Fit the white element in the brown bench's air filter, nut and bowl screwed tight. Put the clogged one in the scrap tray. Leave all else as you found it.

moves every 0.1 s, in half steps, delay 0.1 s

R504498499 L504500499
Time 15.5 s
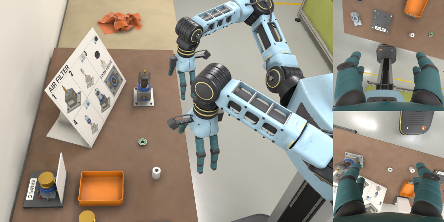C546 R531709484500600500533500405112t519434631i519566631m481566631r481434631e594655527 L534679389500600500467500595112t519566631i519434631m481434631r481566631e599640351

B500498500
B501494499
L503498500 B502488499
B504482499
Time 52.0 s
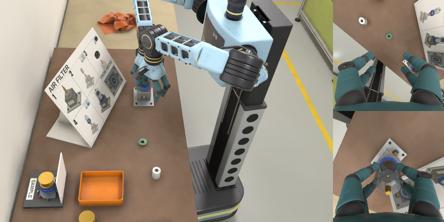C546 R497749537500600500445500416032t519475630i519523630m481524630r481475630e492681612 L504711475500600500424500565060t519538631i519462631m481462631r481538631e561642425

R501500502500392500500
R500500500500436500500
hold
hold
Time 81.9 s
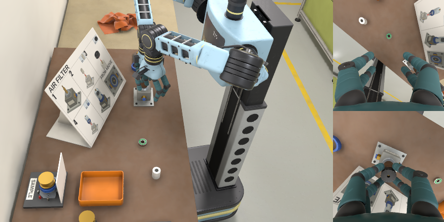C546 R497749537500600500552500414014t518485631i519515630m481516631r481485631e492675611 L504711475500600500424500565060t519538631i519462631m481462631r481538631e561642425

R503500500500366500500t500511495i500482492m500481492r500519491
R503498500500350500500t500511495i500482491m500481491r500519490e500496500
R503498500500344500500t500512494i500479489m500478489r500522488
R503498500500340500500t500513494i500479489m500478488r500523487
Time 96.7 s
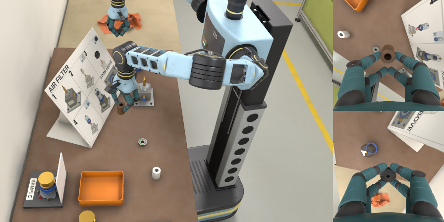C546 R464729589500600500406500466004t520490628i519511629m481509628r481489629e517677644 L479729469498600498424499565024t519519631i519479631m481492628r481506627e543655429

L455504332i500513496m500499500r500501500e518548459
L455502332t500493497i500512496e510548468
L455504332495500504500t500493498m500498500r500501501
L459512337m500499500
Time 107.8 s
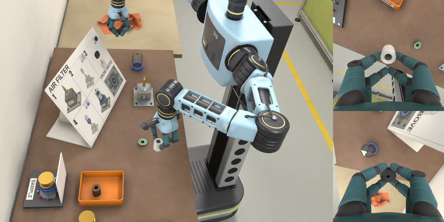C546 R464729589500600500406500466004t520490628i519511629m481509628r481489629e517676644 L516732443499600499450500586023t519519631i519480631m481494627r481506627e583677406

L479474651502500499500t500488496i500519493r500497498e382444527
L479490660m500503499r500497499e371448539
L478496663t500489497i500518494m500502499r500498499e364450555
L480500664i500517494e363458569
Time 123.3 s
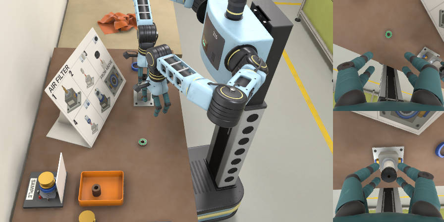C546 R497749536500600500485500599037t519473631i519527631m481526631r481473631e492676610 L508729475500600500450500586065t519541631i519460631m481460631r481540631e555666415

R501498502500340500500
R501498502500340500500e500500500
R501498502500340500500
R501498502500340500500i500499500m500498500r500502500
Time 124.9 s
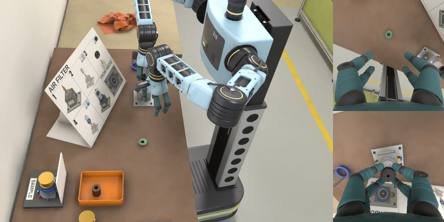C546 R497749537500600500492500400022t519481631i519519631m481519631r481481631e492676611 L508729475500600500450500586065t519541631i519460631m481460631r481540631e555666415

R501498502t500499500i500499500m500499500r500500501
R501498502498502501500t500506498i500489497m500489497r500510497
R501498502498504501500t500505500i500494500m500494500r500506500
R501500502500508500500i500495500m500495500r500505500
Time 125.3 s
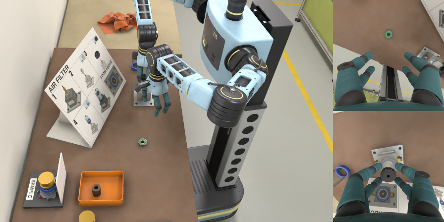C546 R497749537500600500491500400019t519482630i519517631m481518631r481481631e492675611 L508729475500600500450500586065t519541631i519460631m481460631r481540631e555666415

R503500500500518500500t500501500i500497499m500498499r500503499
R503500500500556500500t500509497i500485495m500486495r500514495
R501500502500600500500t500513494i500479490m500480491r500520491
R501498502500634500500t500509496i500485493m500485494r500515494e500496500
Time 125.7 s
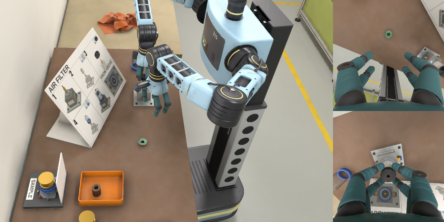C546 R497749536500600500474500403010t519486630i519512630m481513630r481486630e492676611 L508729475500600500450500586065t519541631i519460631m481460631r481540631e555666415

R501498502500652500500t500508497m500486494r500514494
R501498502500656500500i500486494m500486494r500514494
R504498502500658500500t499508497m500485494r500515494
R504498502498660501500
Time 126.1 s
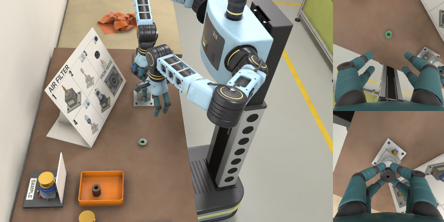C546 R497749537500600500412500452007t519488629i519511630m481512630r481487630e492676611 L508729475500600500450500586065t519541631i519460631m481460631r481540631e555666415

R504498502498660501500t499507497i500487494m500486494r500514494e500498497
R503498500498660501500t500506498i500488495m500488495r500512495
R503498500500660500500t500505499i500490496m500489496r500510496
R503498500500660500500t500504499i500491496m500490496
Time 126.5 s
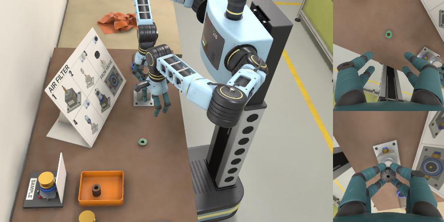C546 R497749537500600500404500527007t519488629i519511630m481512630r481488630e492676611 L508729475500600500450500586065t519541631i519460631m481460631r481540631e555666415

R503498500500660500500m500491496r500509496e500496500
R503498500500660500500t499503499i500493497m500492497r500507497
R503498500500660500500t499502499i500494498m500494498r500506498
R503498500500660500500t499501499i500495498m500495498r500505498
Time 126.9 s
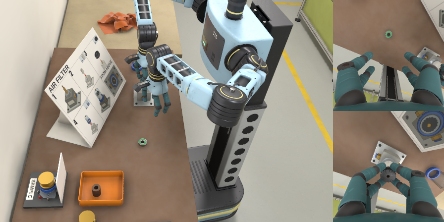C546 R497749537500600500470500595008t519487630i519511630m481513630r481487630e492676611 L508729475500600500450500586065t519541631i519460631m481460631r481540631e555666415

R503498500500660500500i500496498
R502498499500660500500i500495498e499500496
R502498499500660500500t500504499i500492497m500492497r500508497
R502498499501660502500t500506498i500489496m500489496r500511496
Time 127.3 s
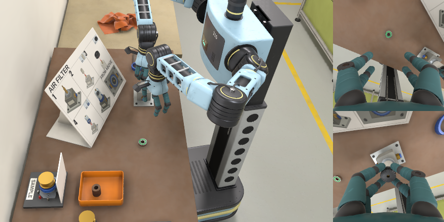C546 R497749537500600500554500584009t519486630i519512630m481513630r481487630e492676611 L508729475500600500450500586065t519541631i519460631m481460631r481540631e555666415

R502498499501660502500i500488495m500487495r500512495e499498498
R502498499500660500500i500489495m500488495r500511496
R500498500500660500500t499504498i500491496m500490496r500509496
R500498500500660500500t499503499i500492497m500492497r500508497e500496500
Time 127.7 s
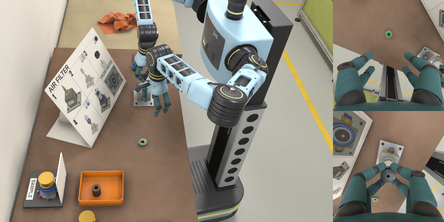C546 R497749537500600500599500512008t519487630i519511630m481512630r481487630e492676611 L508729475500600500450500586065t519541631i519460631m481460631r481540631e555666415

R500498500500660500500i500493497m500493497r500507497
R500498500500660500500i500494497
R501498502500652500500t500503499r500506497
R501498502500610500500t500501499i500496498m500495498r500504498
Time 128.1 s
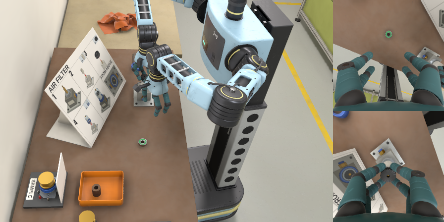C546 R497749537500600500573500431008t519487630i519512630m481513630r481487630e492676611 L508729475500600500450500586065t519541631i519460631m481460631r481540631e555666415

Rt500497501i500502500m500501500r500498500
Rt499495501i500506501m500505501r500495501
R501498502500504500500t499493501i500509501m500508501r500493501
R501500502500496500500t499493501i500509501m500508501r500493501
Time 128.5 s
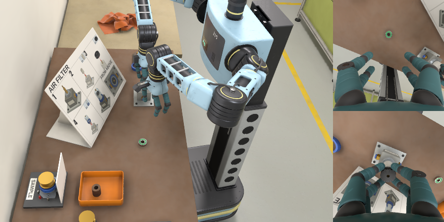C546 R497749537500600500543500410015t519483631i519515630m481515631r481484630e492676611 L508729475500600500450500586065t519541631i519460631m481460631r481540631e555666415

R501500502500484500500i500508500m500507500r500493500
R503500500500446500500i500504500m500504500r500496500e500494500
R503500500500400500500i500501500m500501500r500498500
R503498500500366500500
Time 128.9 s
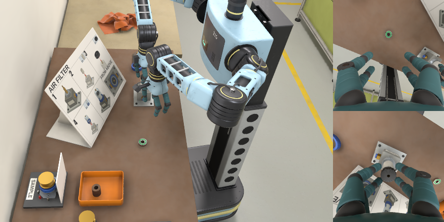C546 R497749537500600500557500418029t518478631i519523631m481523631r481477631e492676611 L508729475500600500450500586065t519541631i519460631m481460631r481540631e555666415

R501498502500350500500
R501498502500344500500e499498496
R501500502498342501500
R503500500498340501500
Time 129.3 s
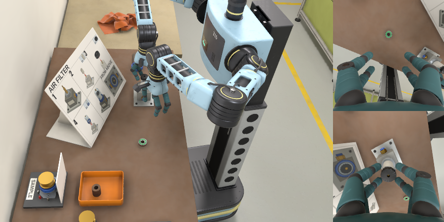C546 R497749537500600500599500484029t518478631i519522631m481522631r481477631e492676611 L508729475500600500450500586065t519541631i519460631m481460631r481540631e555666415

R503500500498340501500
R501498502501340502500e499500496
R501500502501340502500
R501500502501340502500
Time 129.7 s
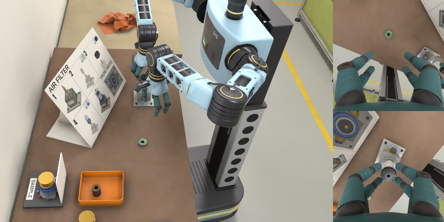C546 R497749537500600500575500566029t518478631i519522631m481522631r481477631e492676611 L508729475500600500450500586065t519541631i519460631m481460631r481540631e555666415

R501500502500342500500e500496497
R501498502500342500500
R501498502500342500500
R503498500500340500500
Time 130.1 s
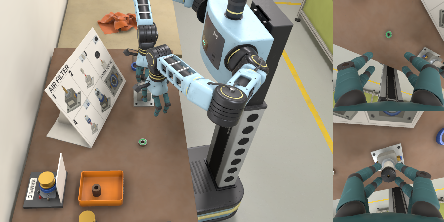C546 R497749537500600500497500600029t518478631i519522631m481522631r481477631e492676611 L508729475500600500450500586065t519541631i519460631m481460631r481540631e555666415

R503500500500340500500
R503500500500340500500e500498500
R501500502500340500500
R501498502500340500500
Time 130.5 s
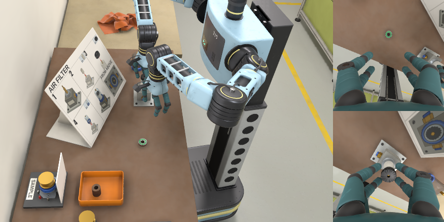C546 R497749537500600500421500561029t518478631i519522631m481522631r481477631e492676610 L508729475500600500450500586065t519541631i519460631m481460631r481540631e555666415

R501498502500342500500
R501498502500342500500e500498497
R501500502500342500500
R501500502500340500500
